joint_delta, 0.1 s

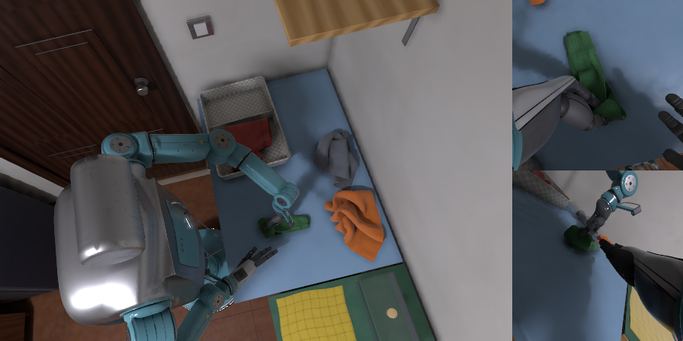R joints -26 29 -30 128 -28 -38 41, 296 -135 832, 32 10 -94, 90 27 33, 30, tips 56 104 74, 26 143 96, 4 153 102. L joints 68 4 -92 58 86 -79 68, 394 -13 841, -79 -21 -58, -56 -15 81, 0, tips 14 -33 125, 22 -47 125, 6 -50 126. Torso joints 369. Base. Camera 358 -256 2044, 5 37 -93, 95 -32 -7

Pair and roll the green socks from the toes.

R488455480489460494491500t500500501i500500500m500500500 L488460518386537474406499t504470488i496517491m499510495 B500500500
